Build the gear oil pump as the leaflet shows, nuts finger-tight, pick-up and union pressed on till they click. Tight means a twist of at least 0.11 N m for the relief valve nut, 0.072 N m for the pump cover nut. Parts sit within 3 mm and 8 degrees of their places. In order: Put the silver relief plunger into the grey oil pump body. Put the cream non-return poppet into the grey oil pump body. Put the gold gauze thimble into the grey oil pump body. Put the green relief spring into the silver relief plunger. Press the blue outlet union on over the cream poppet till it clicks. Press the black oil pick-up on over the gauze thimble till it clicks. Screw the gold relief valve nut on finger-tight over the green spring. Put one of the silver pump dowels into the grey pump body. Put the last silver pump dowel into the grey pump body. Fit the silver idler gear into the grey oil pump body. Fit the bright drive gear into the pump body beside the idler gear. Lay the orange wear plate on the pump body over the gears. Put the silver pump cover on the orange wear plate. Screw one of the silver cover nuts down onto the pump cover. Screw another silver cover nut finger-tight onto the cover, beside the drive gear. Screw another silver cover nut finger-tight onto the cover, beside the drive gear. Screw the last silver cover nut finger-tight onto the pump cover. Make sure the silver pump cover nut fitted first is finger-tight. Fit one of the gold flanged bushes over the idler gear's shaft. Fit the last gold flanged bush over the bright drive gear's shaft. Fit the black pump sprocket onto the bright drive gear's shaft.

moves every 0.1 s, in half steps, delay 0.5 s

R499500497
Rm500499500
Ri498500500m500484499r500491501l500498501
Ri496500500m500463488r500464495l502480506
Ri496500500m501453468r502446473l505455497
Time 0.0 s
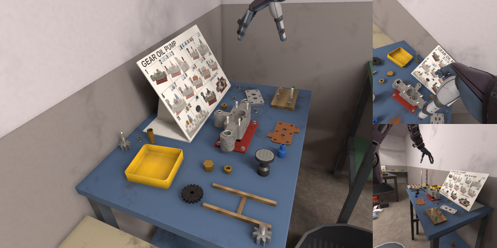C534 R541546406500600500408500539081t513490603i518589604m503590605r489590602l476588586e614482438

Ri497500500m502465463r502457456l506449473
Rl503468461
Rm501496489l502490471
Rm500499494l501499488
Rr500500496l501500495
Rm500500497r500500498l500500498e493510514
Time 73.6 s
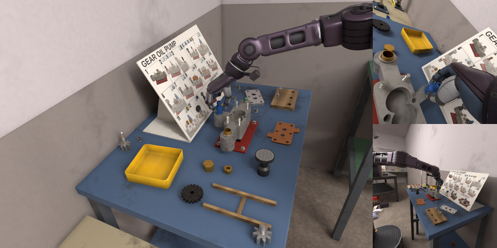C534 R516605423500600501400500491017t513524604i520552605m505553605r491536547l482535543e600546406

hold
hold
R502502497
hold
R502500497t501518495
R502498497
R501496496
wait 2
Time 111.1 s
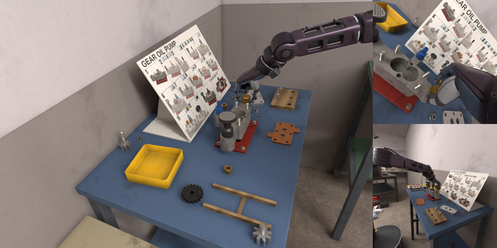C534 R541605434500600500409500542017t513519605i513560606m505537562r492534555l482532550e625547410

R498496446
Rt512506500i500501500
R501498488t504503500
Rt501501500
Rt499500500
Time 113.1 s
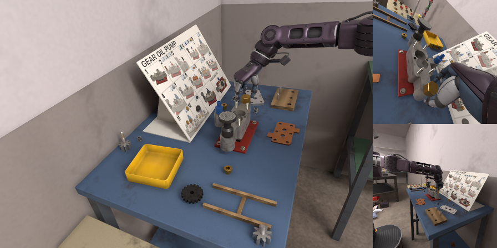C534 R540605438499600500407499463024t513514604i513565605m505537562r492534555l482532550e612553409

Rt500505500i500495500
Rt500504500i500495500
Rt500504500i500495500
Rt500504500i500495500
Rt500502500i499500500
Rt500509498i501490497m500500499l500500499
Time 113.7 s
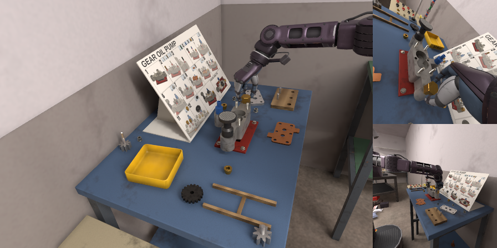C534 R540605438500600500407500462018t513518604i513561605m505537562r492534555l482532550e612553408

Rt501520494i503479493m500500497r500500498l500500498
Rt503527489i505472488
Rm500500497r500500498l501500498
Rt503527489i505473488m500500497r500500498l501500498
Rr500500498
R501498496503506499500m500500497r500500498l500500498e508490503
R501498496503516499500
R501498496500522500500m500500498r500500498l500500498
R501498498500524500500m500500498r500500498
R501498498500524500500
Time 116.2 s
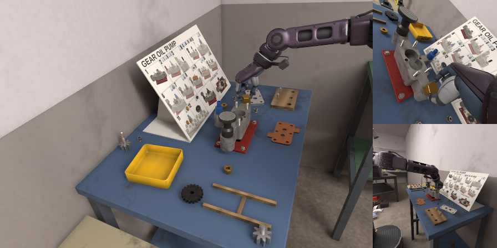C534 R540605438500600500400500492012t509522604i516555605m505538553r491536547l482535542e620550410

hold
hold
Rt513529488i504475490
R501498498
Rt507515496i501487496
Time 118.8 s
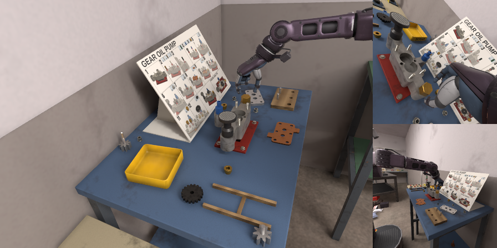C534 R542598439500600500400500501024t512514604i513565605m505537562r492533556l482533550e622548410

R590540593500544500500
R577560587500540500500
R558562568501530498500
R535546542501518498500
R514524519503510499500
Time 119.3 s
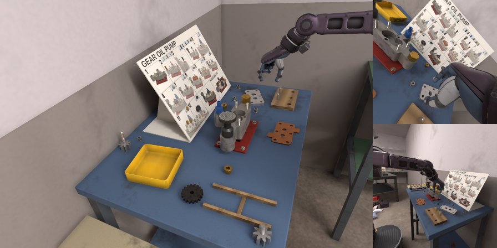C534 R565598457500600500406500534024t512514604i513565605m505537562r492533556l482533550e638548409

R506508506
hold
hold
hold
hold
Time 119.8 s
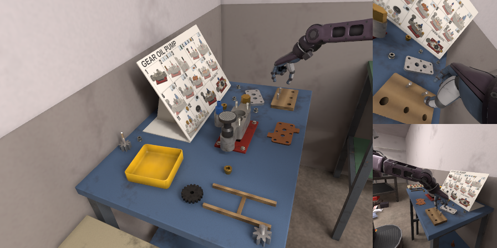C534 R581611474500600499418500557024t512514604i513565605m505537562r492533556l482533550e637551409

hold
R499498494
R497498493e495494504
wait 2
R499500497
hold
Rt500505500i500495500
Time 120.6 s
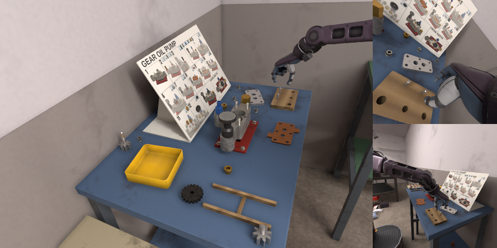C534 R581611475500600500419500558024t512514604i513565605m505537562r492533556l482533550e637552409

R499502497
R500508500498498499500i500495500
R500518500t500504500i500495500
R500524500t500504500
R499526497t501507499i501493499r500500499
R499522497t500502500i500499500r500501500
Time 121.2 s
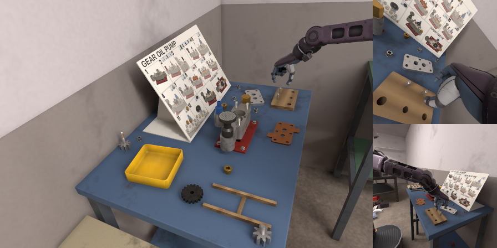C534 R581612475500600500419500558023t512515604i513564605m505537562r492533556l482533550e636551409

R499516497
R499508497
hold
hold
Rr500499500
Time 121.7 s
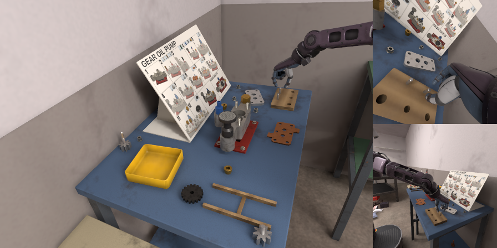C534 R581616475500600499418501557012t513522604i513556605m505537562r492533556l482533550e633553409

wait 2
Rt500505500i500495500
hold
Ri500494500
Rt500504500i501495500
Rt500504500
Rt500503499i501496499r500500499
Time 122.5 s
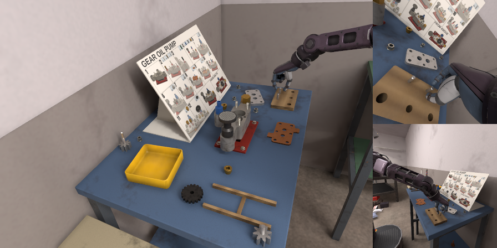C534 R581619475500600499418501557011t513522604i513556605m505537562r492533556l482533550e632554409

Rt500504499i500494498m500500498r500500498l500500498
Rt500504499m500500497
Rr500500498
Ri501497499m500500497r500500498l500501498
hold
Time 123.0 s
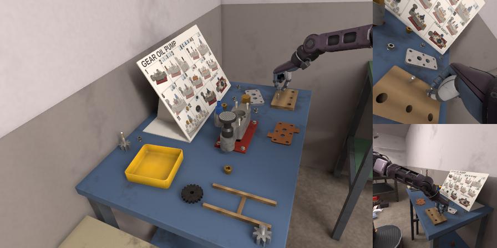C534 R581619475500600499418501557001t513529605i514549606m505537562r492533556l482533550e632554409

Rr500501498
hold
hold
R501492496
R501480496
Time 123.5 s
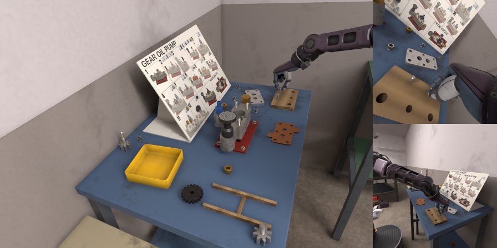C534 R581619475500600499418501557000t512530604i514547605m506537558r492533553l482533547e632554409

R499454494
R493428488
R478410464500502500500
R462404439500504500500
R443410412500506500500
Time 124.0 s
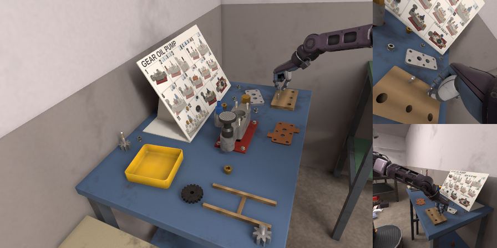C534 R581618475500600499418501557000t512530604i514547605m506537558r492534551l482534546e633554409

R430422396497508501500
R418450388497510501500
R411476388498508499500
R402492394498508499500t502504499i500497499
R395498402497508501500
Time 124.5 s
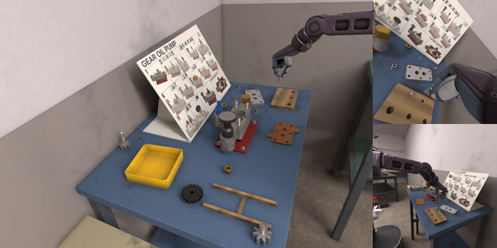C534 R575599467500600500419500559000t512530604i514547605m506537558r492534551l482534546e641548408

R389500410497508501500
R389502414497508501500
R396516422497508501500
R409530430500508500500
R437540451500506500500
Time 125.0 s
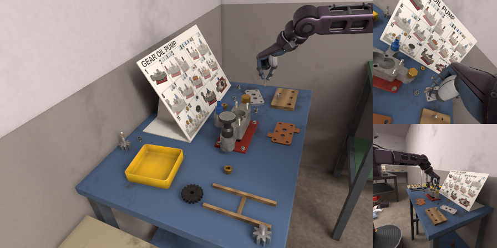C534 R554590441501600499424501565000t513530604i514547605m506537558r492534551l482534546e638546408

R464540471
R487526487
R499510494
Rt499504498
hold
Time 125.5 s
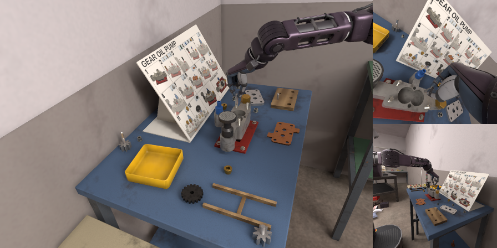C534 R528594422501600498429502570000t514530604i514547605m506537558r492534551l482534546e615547409

hold
hold
hold
R501498498
hold
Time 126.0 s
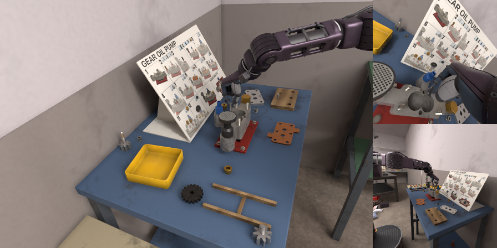C534 R525599419500600497429502571000t513530604i514547605m506537558r492534551l482534546e610549408

R501498498
hold
Rt501504499
hold
R501498498502500501500
R502500497504500505500
R503502495506500509500
R503502495508500510500
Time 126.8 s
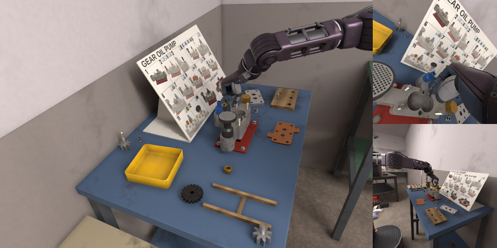C534 R525599420500600497429502570000t512530604i514547605m506537558r492534551l482534546e610549408

R502502497
R501506498502500504500
R501510498
R501510498
R501510498
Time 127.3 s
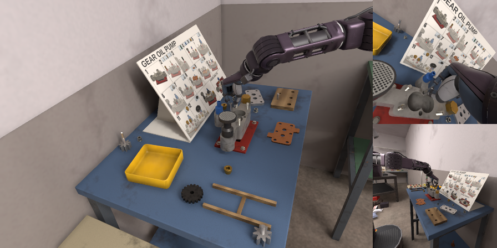C534 R526599420496600500429497571000t513530604i514547605m506537558r492534551l482534546e611549409

R499510497
R501510496
R501510496
R501510498
R501510498
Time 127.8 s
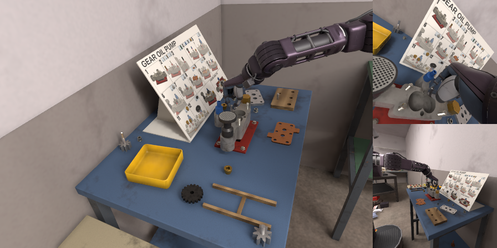C534 R526601420494600502429494570000t513530604i514547605m506537558r492534551l482534546e613551409

R499510497
R501512496
hold
R501504498
R501500498t501503500i500496499
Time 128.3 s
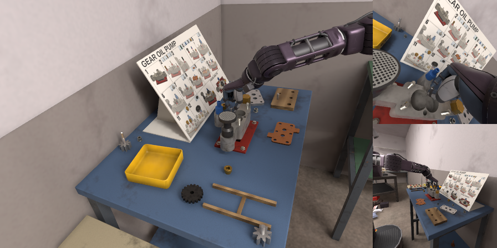C534 R526604420494600502429494570000t513530604i514547605m506537558r492534551l482534546e612552409

hold
hold
Rt501502499i501497499
Rt500501500i500499500
Rt500499500i500501500
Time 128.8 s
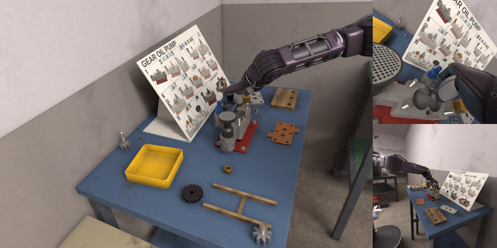C534 R526607420494600502429494570000t513531604i513548605m506537558r492534551l482534546e612553409

Rt500497500i500503500
Rt500496500i500504500
Ri499503500
Ri499503500m500500502r500500502l500500501
hold
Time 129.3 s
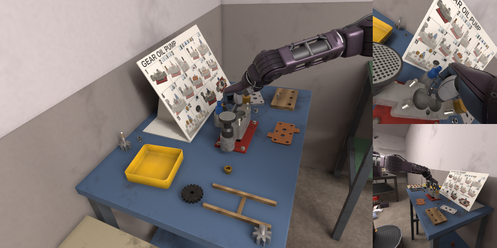C534 R526607420494600502429494570000t513530604i513548606m506537558r492534551l482534546e612553409

Rt500499500r500499502l500500501
Ri500501500m500500502r500500502l500500501
Rr500500502l501499503
hold
R499496497m500500501r500500501l500500501
R499480497m500500501
R501462498
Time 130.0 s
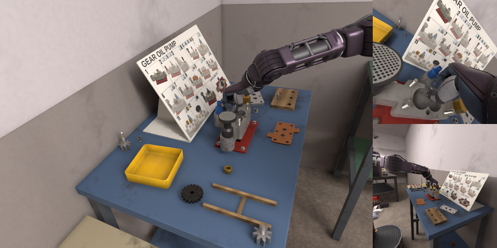C534 R526607420494600502429494570007t513526604i513553605m506537560r492534554l482534548e612553409

R507446500l500500501
R516444506501498498500
R541460522501492498500
R569484541499488497500
R597496557499484497500
R610498566499480497500
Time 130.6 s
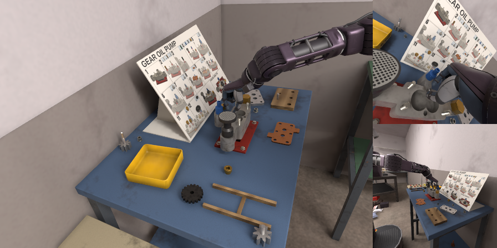C534 R526603420494600502429494570007t513525604i513554605m506537562r492534555l482533549e613552409

R613498575499480497500
R612504584501480496500
R601520593499478494500
R591540601499478494500
R577560601499480497500
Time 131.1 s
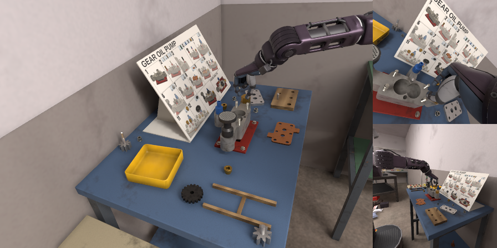C534 R538596427495600502424496565007t513525604i513554605m506537562r492534555l482533550e626549410

R567568590501484498500
R547556563502488497500
R524532533
R509514511
hold
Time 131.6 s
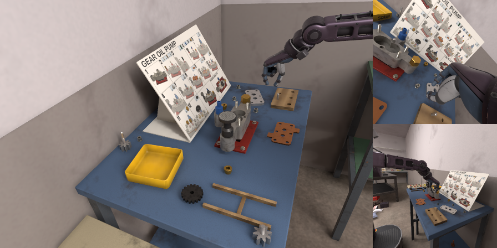C534 R565599449498600500413499550007t513525604i513554605m506537562r492534555l482533550e644548407

hold
hold
hold
hold
R498498496500498500500
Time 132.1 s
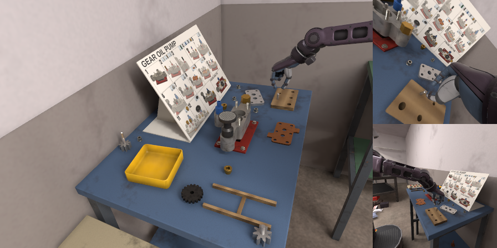C534 R575611464500600500409500543007t513525604i513554605m506537562r492534555l482533550e641551408

hold
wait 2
R499504497t500497500i500503500
R498510496500502500500
R499518497
R499524497
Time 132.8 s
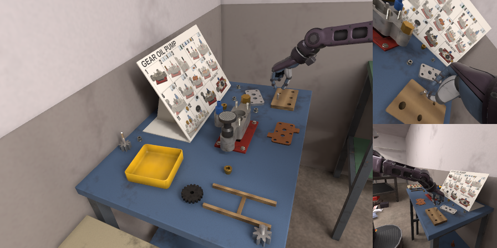C534 R575611464500600500409500542007t513525604i513554605m506537562r492534555l482533550e641551408

R499528497e488502504
R499526497
R498516499
R499510497
hold
hold
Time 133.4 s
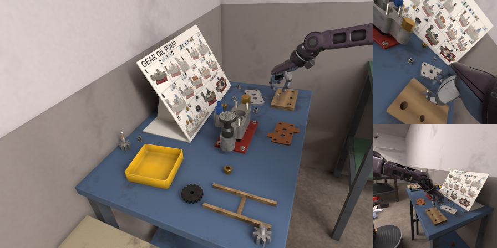C534 R575615464500600500410500543012t513523604i513556605m506537562r492534555l482533550e640552408

hold
R501498498t500505500i500495500
R503500499
Rt500505500i500494500
Rt500504500i501495500
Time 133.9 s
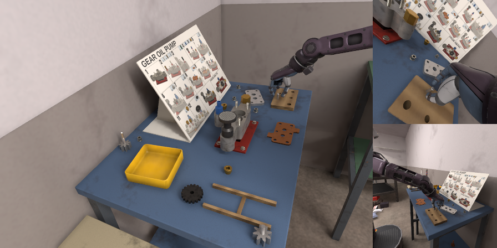C534 R575619464500600500410500543012t513522604i513556605m506537562r492534555l482533550e638553408

Rt500504500
Rt500503499i501496499l501500499
Rt500504499i500494498m500500498r500500498l501500498
Rm500500497
Rt500504499r500500497l500500498
Rm500500498l500500498
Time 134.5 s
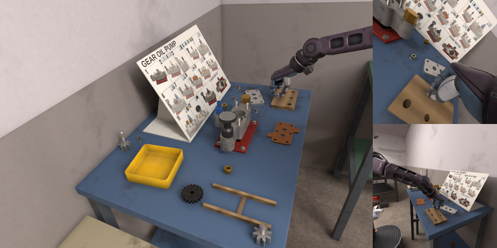C534 R576619464500600500410500543002t513529604i513549606m506537562r492534555l482533550e638553408

Ri500497499m500500498
Rr500501499
hold
hold
R499492497
R499482497
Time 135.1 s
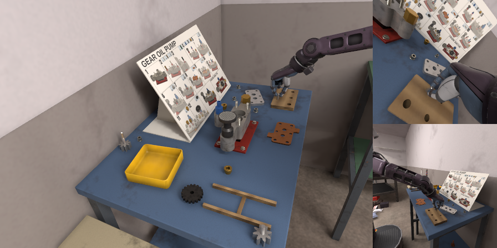C534 R576619464500600500410500543000t513530604i514547605m506537559r492534552l482533547e638553408

R499460497
R501440496
R496422488
R488418475
R470426451
R456444425
R445466406
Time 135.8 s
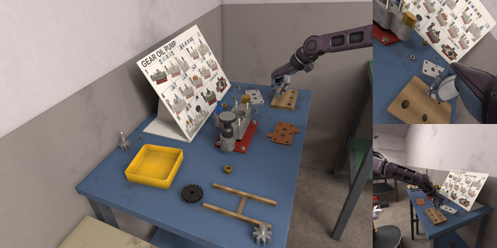C534 R576616464500600500410500543000t513530604i514547605m506537557r492535551l482533547e639552408

R440484395
R438496391497498501500
R436500390
R436500390
R434498394
